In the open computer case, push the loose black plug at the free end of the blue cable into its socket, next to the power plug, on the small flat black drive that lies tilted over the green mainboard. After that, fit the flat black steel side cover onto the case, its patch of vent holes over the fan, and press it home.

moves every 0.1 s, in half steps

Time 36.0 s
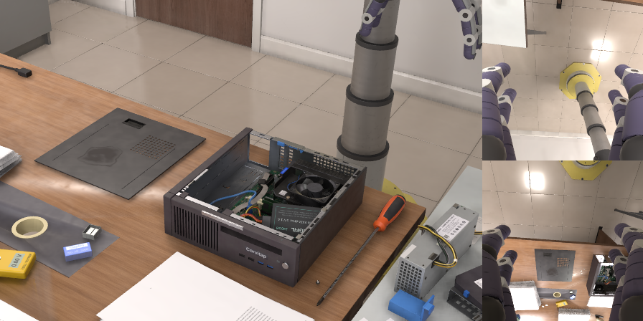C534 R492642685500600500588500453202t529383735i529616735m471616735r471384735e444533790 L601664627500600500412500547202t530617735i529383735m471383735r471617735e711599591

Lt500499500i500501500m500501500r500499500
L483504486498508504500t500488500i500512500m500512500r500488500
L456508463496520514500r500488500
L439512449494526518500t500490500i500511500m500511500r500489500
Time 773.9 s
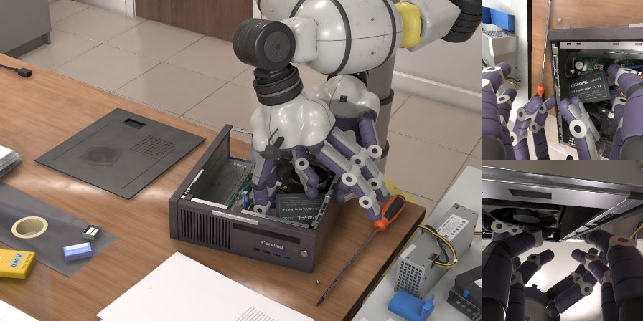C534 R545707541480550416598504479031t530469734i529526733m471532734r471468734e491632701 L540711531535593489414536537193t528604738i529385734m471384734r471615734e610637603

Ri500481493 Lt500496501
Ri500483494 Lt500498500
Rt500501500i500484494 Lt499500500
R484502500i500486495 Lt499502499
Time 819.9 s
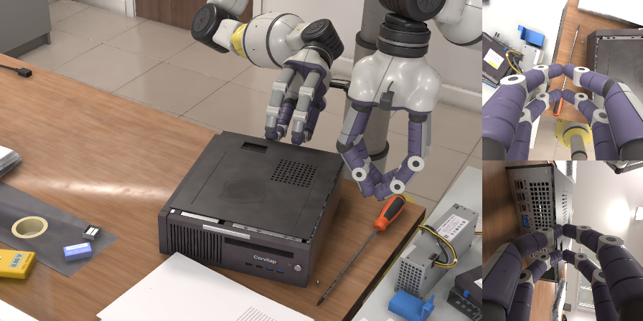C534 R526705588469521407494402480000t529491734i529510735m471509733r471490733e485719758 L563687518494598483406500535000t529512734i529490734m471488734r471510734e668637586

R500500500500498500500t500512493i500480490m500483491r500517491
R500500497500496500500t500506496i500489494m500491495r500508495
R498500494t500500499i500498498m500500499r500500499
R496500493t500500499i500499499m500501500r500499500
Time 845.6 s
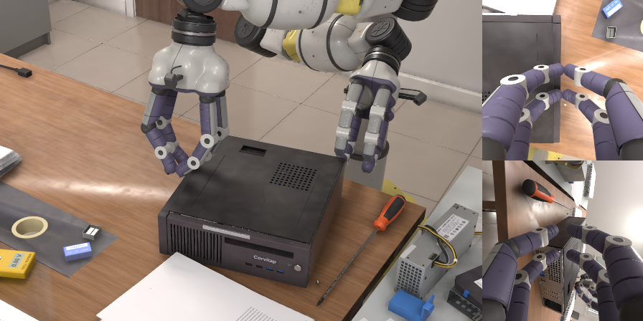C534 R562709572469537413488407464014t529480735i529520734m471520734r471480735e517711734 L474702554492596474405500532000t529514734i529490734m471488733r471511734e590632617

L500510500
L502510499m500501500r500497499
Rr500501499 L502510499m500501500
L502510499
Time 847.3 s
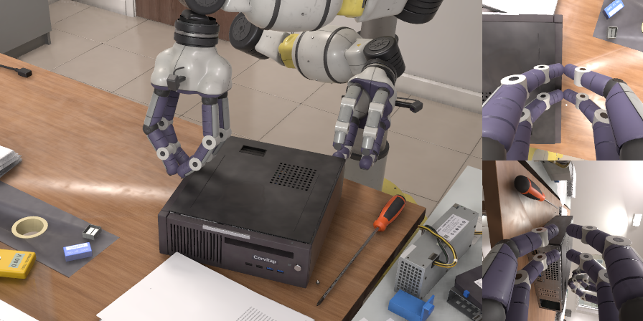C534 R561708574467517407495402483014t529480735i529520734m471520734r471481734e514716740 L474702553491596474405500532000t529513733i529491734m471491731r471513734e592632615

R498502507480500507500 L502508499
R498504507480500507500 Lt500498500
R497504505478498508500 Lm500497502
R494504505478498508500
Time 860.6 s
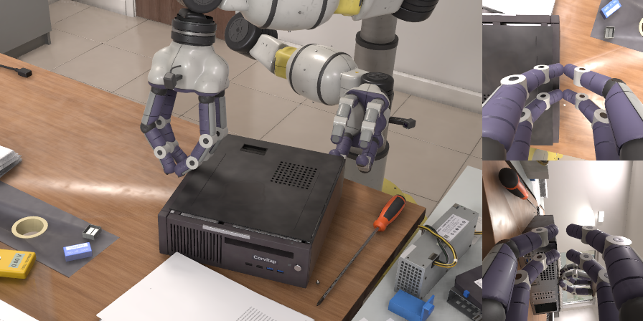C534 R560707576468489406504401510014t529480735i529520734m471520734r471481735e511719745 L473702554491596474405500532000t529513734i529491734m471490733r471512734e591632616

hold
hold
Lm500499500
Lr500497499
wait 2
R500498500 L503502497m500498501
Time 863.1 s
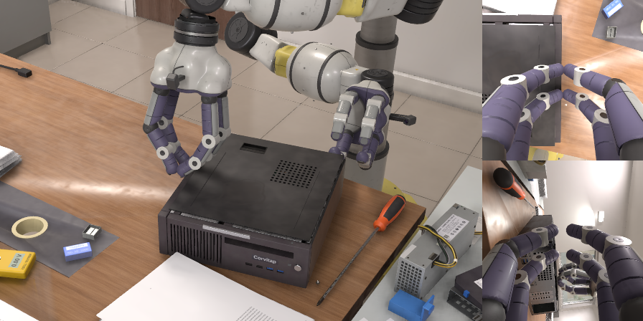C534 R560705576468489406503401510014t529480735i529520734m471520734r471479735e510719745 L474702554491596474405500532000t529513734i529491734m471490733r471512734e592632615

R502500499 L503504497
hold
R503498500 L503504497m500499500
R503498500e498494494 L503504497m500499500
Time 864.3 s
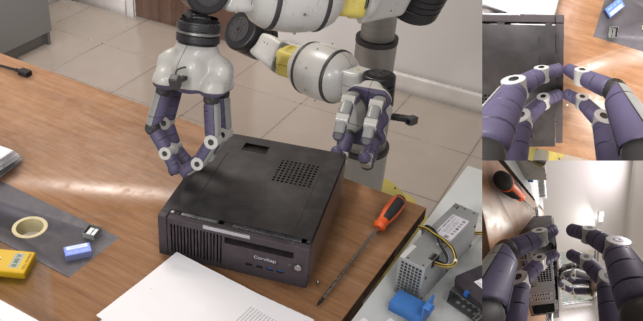C534 R560705576468489406503401510014t529480735i529520734m471520734r471481734e511718744 L475702553491596474405500532000t529513734i529491734m471490732r471512734e593633614

hold
Rr500505498
R500500500 L502506499
Lm500499501
R500500500
hold
Rr500504499
Lm500498501
hold
Lr500498499
hold
R500500500 L502504499
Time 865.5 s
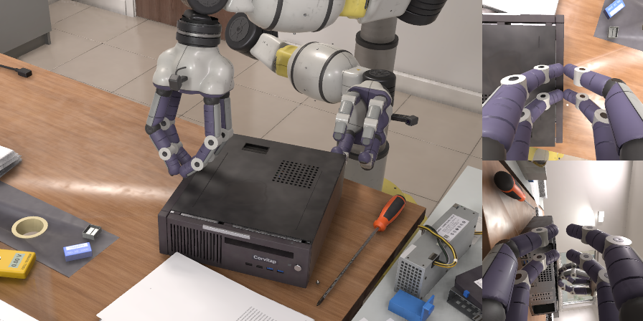C534 R561705576468489406503401510014t529480735i529520734m471520734r471480735e511718744 L475702553491596474405500532000t529513734i529491734m471490732r471513734e593633614

R500502500 L500502500
R500504500
R498504501 L497500500
L497498500r500497499
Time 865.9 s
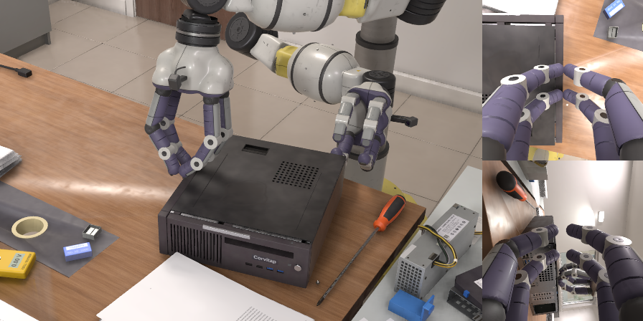C534 R561706576468489406503401510014t529480735i529520734m471520734r471480735e511718744 L475702553491596474405500532000t529513734i529491734m471489733r471512734e593633615

R497502500 L497496500
R499504498 L498496501
R500506500 L498494501m500501500
R500508500 L500492500r500498499
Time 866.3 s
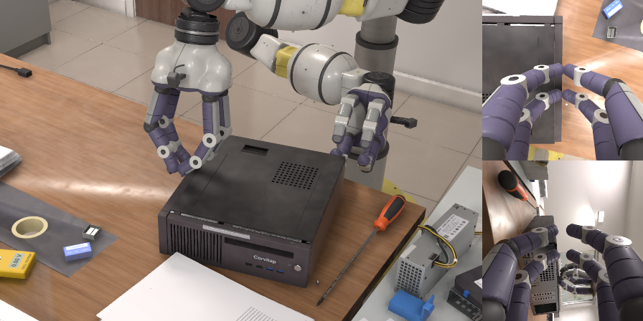C534 R560707576468489406504401510014t529480735i529520734m471520734r471482734e511718745 L475701553491596474405500532000t529513734i529491734m471488733r471511734e593632615

R500508500r500502499 L502492499m500502500
R501506502 L500494500r500497499
Rr500499500
Rr500497501
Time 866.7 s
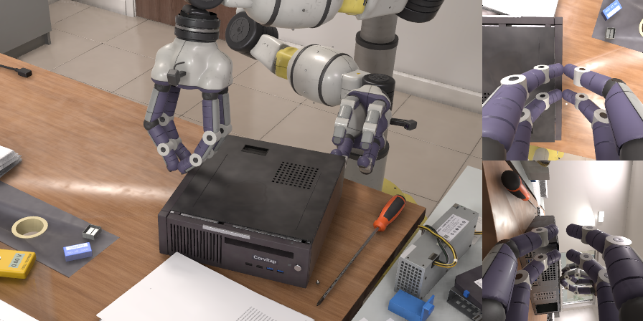C534 R560708576468489406504401510014t529480735i529520734m471520734r471483733e511719745 L475700553491596474405500532000t529513734i529491734m471488734r471511734e593631615

Rr500497501
R498500501
R493496511 Lm500503499
R487494522
R466494528
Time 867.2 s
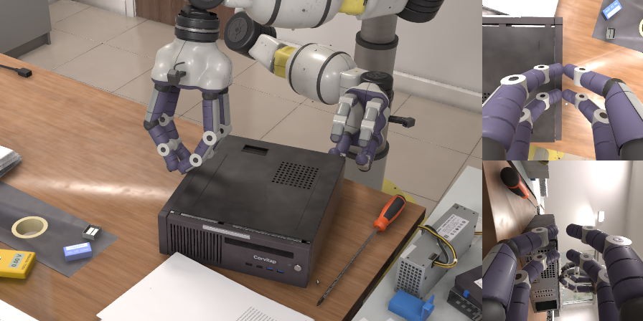C534 R559707578468490406504401510014t529480735i529520734m471520734r471481734e509720747 L475700553491596474405500532000t529513734i529491734m471488734r471511734e593631615

R446494526e449506527
R427494527e435502531
R418494527e430502535
R417492528e433500538 L500500500
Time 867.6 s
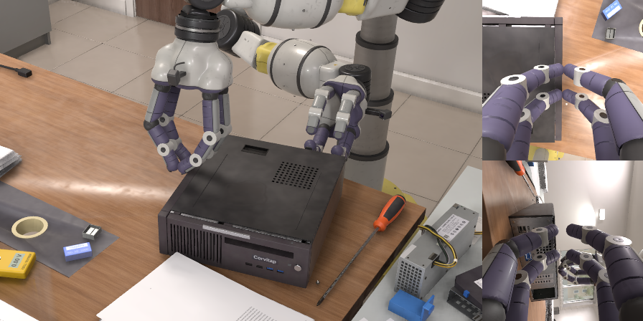C534 R545706584468490406503400509014t529480735i529520734m471520734r471481734e496721754 L475700553491596474405500532000t529513734i529491734m471488734r471511734e593632615

R417494528e435498538 Lr500497499
R429496521e449496532
R441498513e461496525
R460498505
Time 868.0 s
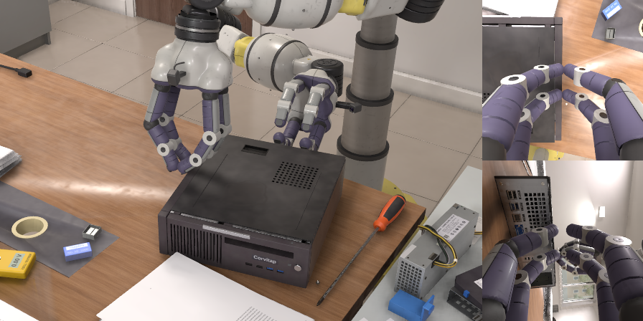C534 R529705589469490406504401510014t529480735i529520734m471520734r471481734e484720761 L475700553491596474405500532000t529513734i529491734m471488734r471511734e593632615

R476498496
R489500493
R495502494
R499500496
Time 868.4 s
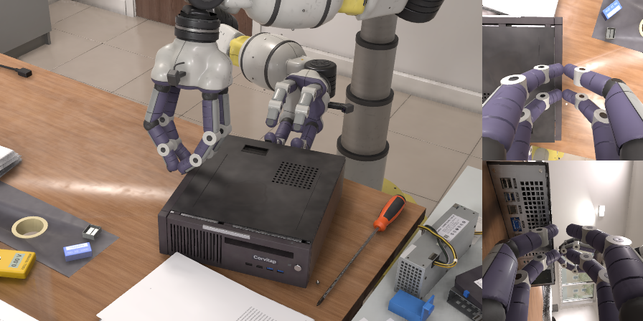C534 R526705588468489406504401510014t529480734i529520734m471520734r471481734e482719762 L475700553491596474405500532000t529513734i529491734m471488734r471511734e593632615

R496500495
R496500495
R498500494
R498500494
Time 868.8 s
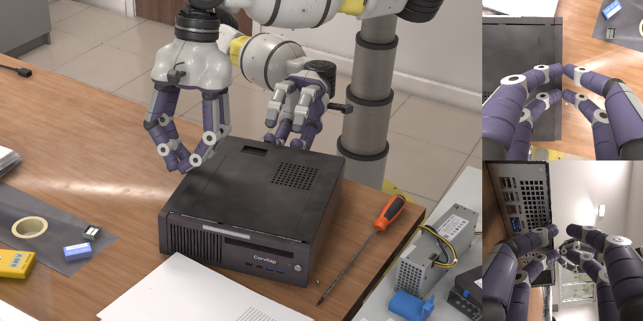C534 R526705587468489406504401510014t529481734i529520734m471520734r471481734e482719761 L475700553491596474405500532000t529513734i529491734m471488734r471511734e593632615

R498500494
hold
hold
R501500504r500499500 L523494494507500496500
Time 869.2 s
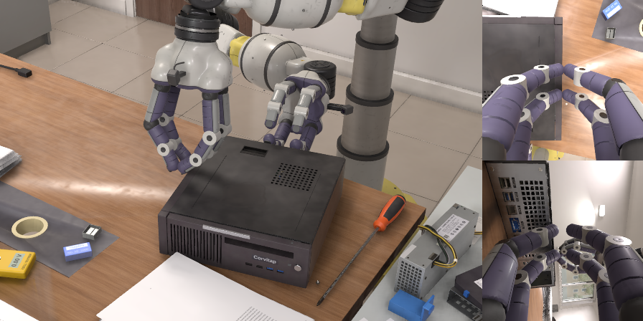C534 R525705587468489406504401510013t529481734i529520734m471520734r471481734e483719761 L475700553491596474405500532000t529513734i529491734m471488734r471511734e593632615

R505498512 L548490489513500494500
R506500516 L564490483516500494500
R507500515 L570498484517500496500
R502502509 L573502481517500496500
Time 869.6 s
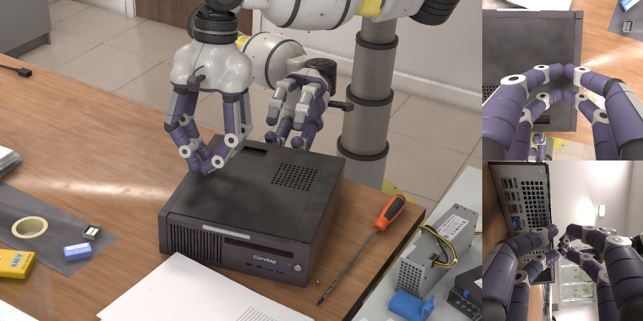C534 R526705590468490406504401510014t529480734i529520734m471520734r471480734e482720763 L485698551494598482405500532000t529513734i529491734m471488734r471511734e600631609

Re497498497 L579504479518498493500
R500500500 L580504480518498493500m500503499
L574506483516500494500
L567510483513500494500r500496499
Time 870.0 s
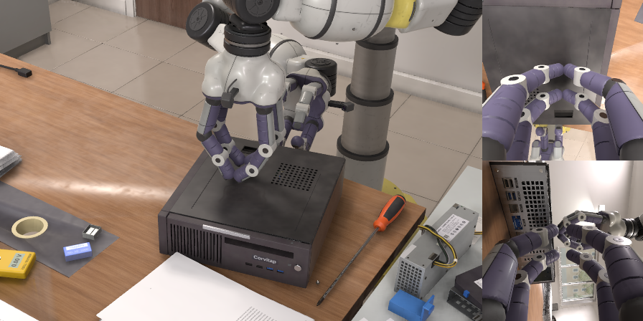C534 R526705590468489406504401510014t529480734i529520734m471520734r471480734e482720763 L504699547497600495405499532000t529513734i529491734m471488734r471511734e611633602

L552512488510500494500
L535516492507500496500
L522516495505500496500r500497499e506512501
L510510497
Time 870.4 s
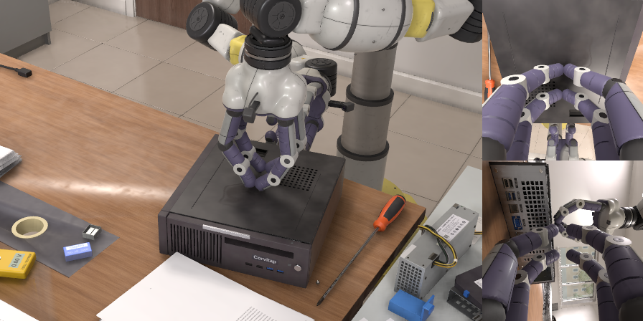C534 R526705590468489406504401510014t529480734i529520734m471520734r471480734e482720763 L513702545499600500405499532000t529513734i529491734m471488734r471510734e616636600

hold
hold
L503500500
hold
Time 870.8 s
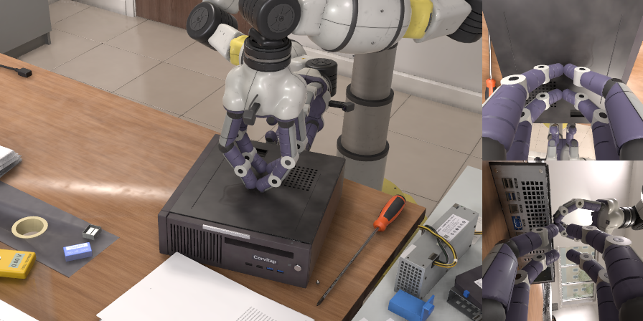C534 R526705590468489406504401510014t529480734i529520734m471520734r471480734e482720763 L513702546500600500405500532000t529513734i529491734m471488734r471510734e616636600

L500502500
L500504500
L500506500
L500508500
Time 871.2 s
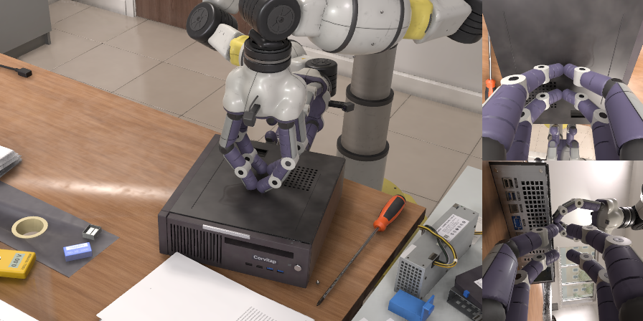C534 R526705590468489406504401510014t529480734i529520734m471520734r471480734e482720763 L513703546500600500405500532000t529513734i529490734m471488734r471510734e616636600

L500510500t500494497i500510496m500510496r500490496
L500514500t500483492i500526488m500526488r500474488
L502518499t500473486i500540477m500539478r500461477
L502522499t500472485i500541476m500540477r500459476
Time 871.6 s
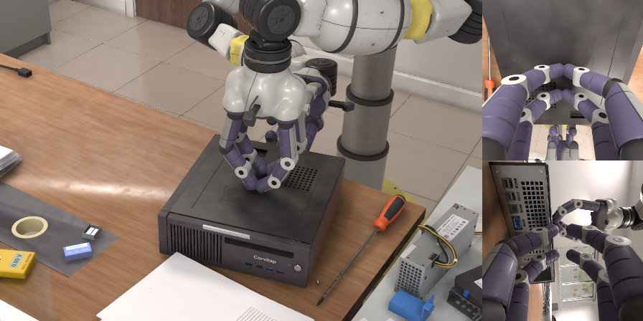C534 R526705590468489406504401510014t529480734i529520734m471520734r471480734e482720763 L513703546500600500405500532000t529511733i529492733m471490733r471509733e616636600

L502526499
L502530499
L502534499m500540477r500459477
L502538499
L502542499
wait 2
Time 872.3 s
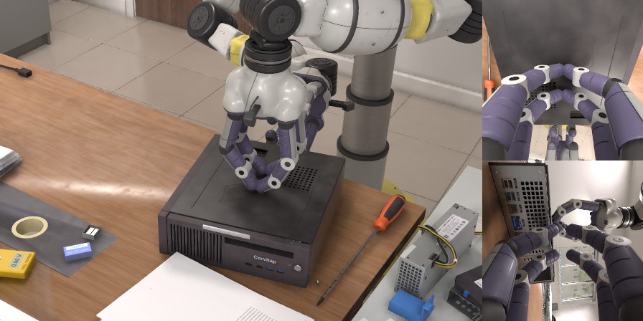C534 R527704591468489406504401510014t529480734i529520734m471520734r471480734e482720763 L512703546500600500405500532000t529511733i529492733m471490733r471509733e616637600

L502546499
L502548499
L502552499
L502554499
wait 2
L502540499
L502524499
L500510497
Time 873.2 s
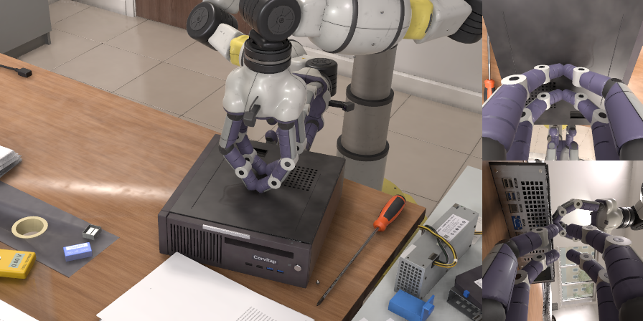C534 R526705590468489406504401510014t529480734i529520734m471520734r471480734e482720763 L512703546500600500405500532000t529511733i529492733m471491733r471509733e616636600

L499494493
L493482480498500501500
L487470466493500504500
L479474453484500506500
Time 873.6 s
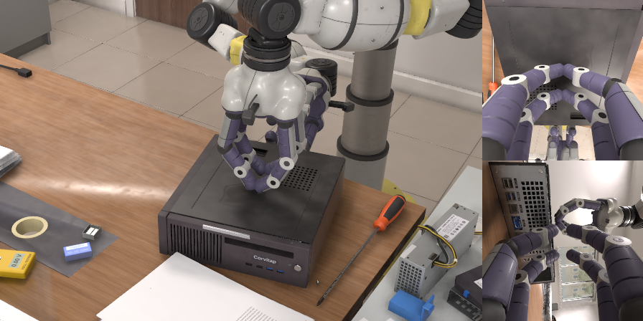C534 R526705590468489406504401510014t529480734i529520734m471520734r471480734e482720763 L512701542500600499405500532000t529511733i529492733m471490733r471509733e613633601

L473484437474500509500
L470492426468500511500
L468490425465502511500
L467490426463502512500e522516492
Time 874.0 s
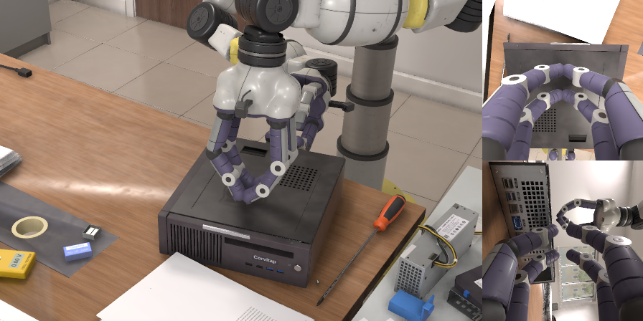C534 R526705590468489406504401510014t529480734i529520734m471520734r471480734e482720763 L505697525494597478405501532000t529511733i529492733m471490733r471509733e612630601

L467494426463500515500t500478489i500534481m500533482r500466481
L472500429467500514500t500484492i500526487m500525487r500474487
L474500438471500512500t500490495i500518492m500517492r500482492
L478506455478502508500t500495498i500509496m500509496r500491496
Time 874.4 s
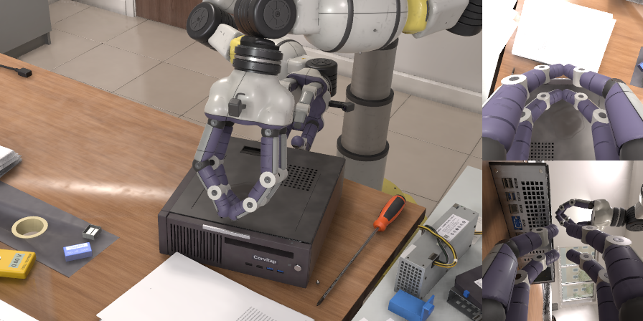C534 R526705590468489406504401510014t529480734i529520734m471520734r471480734e482720763 L499696509487590458405501531000t529512733i529492733m471490733r471509733e613632601

L485512473487502506500t500501500i500500499m500500499r500499499
L494516484t500502500i500499500m500499500r500501500
L498514491
L499512498
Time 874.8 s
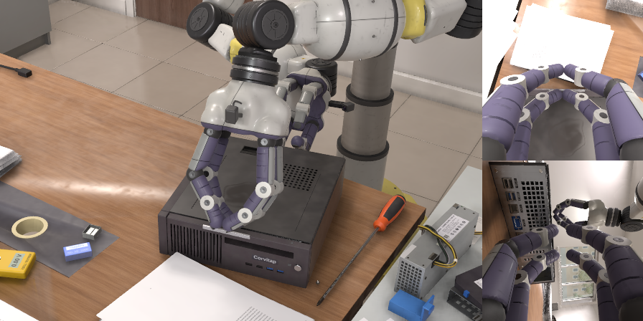C534 R526705590468489406504401510014t529480734i529520734m471520734r471480734e482720763 L497699505485587453405500532000t529514733i529490734m471487734r471511734e613634601

L500510503t500489495i500515493m500516493r500484492
L501508504t500478489i500530483m500531483r500469483
L501504504t500476487i500534479m500535479r500465479
L501502504t500483491i500526486m500526486r500474485
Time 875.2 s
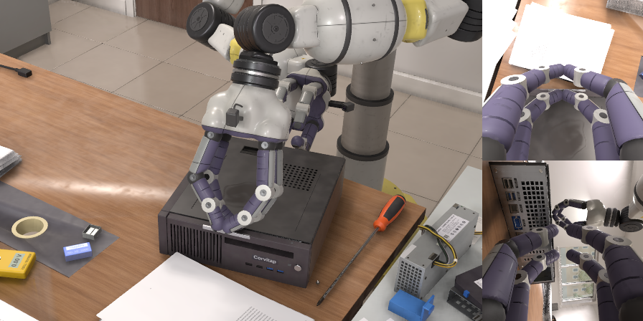C534 R526705590468489406504401510014t529480734i529520734m471520734r471480734e482720763 L497700505484587452405500532000t529512732i529493732m471490732r471509732e615636601

L501502504t500490494i500517491m500517491r500482490
Lt500496497i500509495m500509495r500491495
L501502504t500501500i500500499m500500499r500499499
L501502504t500504501i500495502m500496501r500504501
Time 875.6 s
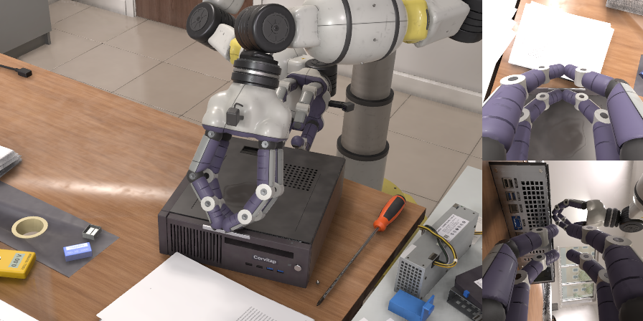C534 R526705590468489406504401510014t529480734i529520734m471520734r471480734e482720763 L497700506484587452405500532000t529513732i529493732m471489732r471510732e615636600

L501502504
hold
L501502502t500489496i500515493m500512494r500487494
Lt500477490i500531483m500529485r500471485
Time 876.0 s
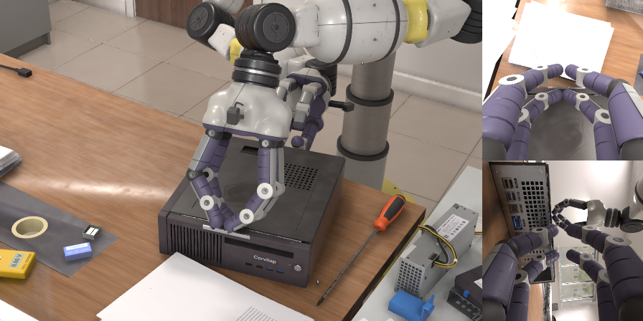C534 R526705590468489406504401510014t529480734i529520734m471520734r471480734e482720763 L497700507484586452405500532000t529514732i529491732m471488731r471511732e616636600

Lt500474487i500537478m500536479r500464479
Lt500481490i500529484m500528485r500472484
Lt500487493i500521489m500520490r500480489
Lt500493497i500513494m500512495r500488495
Lt500499499i500504498m500504498r500496498
Lt500505501i500496502m500496502r500504502
Lt500505501i500495502m500496502r500505502
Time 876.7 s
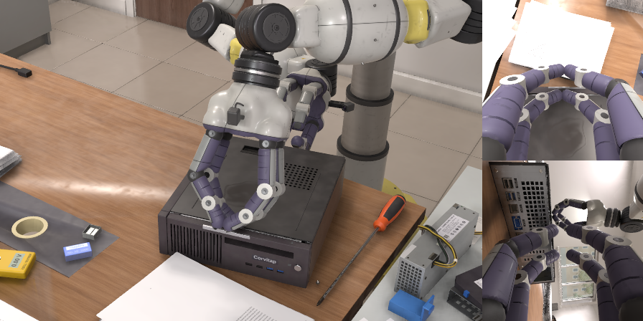C534 R526705590468489406504401510014t529480734i529520734m471520734r471480734e482720763 L498701507484587453405500532000t529514732i529491732m471488731r471510731e616636600

hold
Lt500492497i500511495m500509496r500491496
Lt500479492i500528486m500526487r500474487
Lt501472487i500538478m500536479r500463478
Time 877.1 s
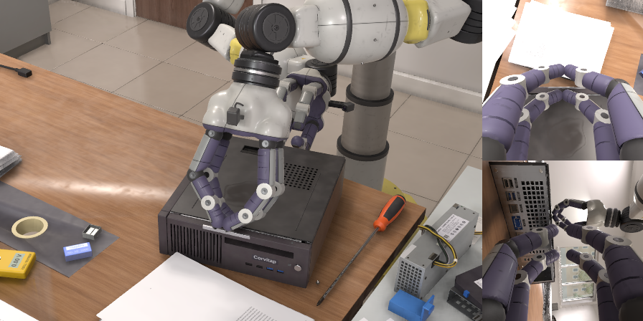C534 R526705590468489406504401510014t529480734i529520734m471520734r471480734e482720763 L497701507484587453405500532000t529513731i529493731m471489731r471510731e616636600

Lt501480491i500528485m500527486r500472485
Lt500487494i500521490m500519491r500481490
Lt500493497i500513494m500510495r500489495
Lt500499499i500504498m500503499r500497499
Lt500505501i500496502m500495502r500505502
Li500496502m500496502
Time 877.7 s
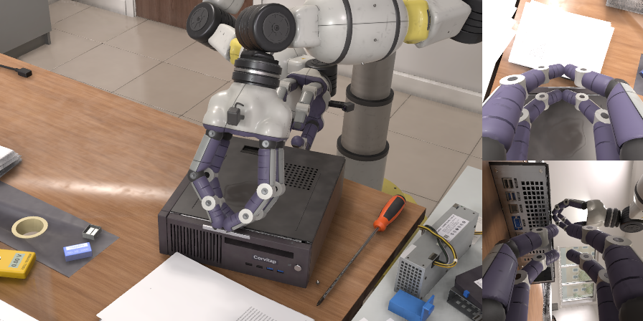C534 R526705590468489406504401510014t529480734i529520734m471520734r471480734e482720763 L498701507484587453405500532000t529514732i529491732m471488731r471511731e616636600

hold
Lt500489496i500515493m500515494r500485494
Lt500477490i500532482m500532484r500468484
Lt500474487i500536478m500537479r500463479
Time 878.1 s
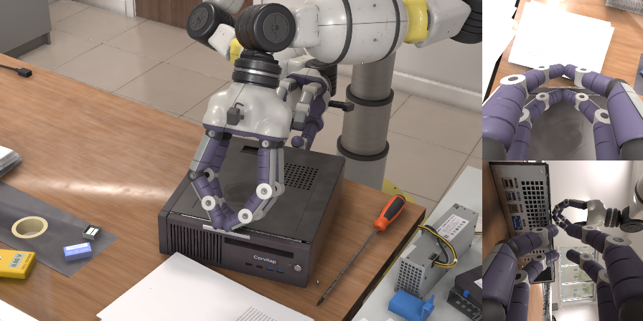C534 R526705590468489406504401510014t529480734i529520734m471520734r471480734e482720763 L497701507484587453405500532000t529512731i529493732m471490731r471509731e616636600

Lt500482491i500528484m500528485r500472485
Lt500488494i500520490m500519490r500480490
Lt500494497i500512495m500511495r500488495
Lt500500499i500503498m500503498r500497498
Lt500505501i500495502m500495502r500505502
Li500495502
